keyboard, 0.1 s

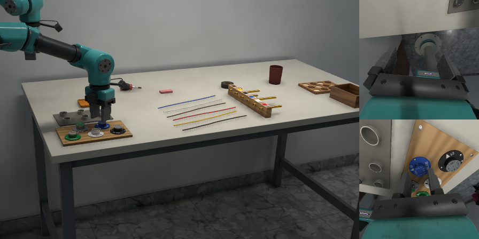R -255 622 1546, 0 100 0, 83 0 -55, 38. L -536 460 1749, 0 100 0, 13 0 -99, 94. Camera 674, 1 38 93, 100 -4 0

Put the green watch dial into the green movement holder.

R> a6 r2 s4 e4
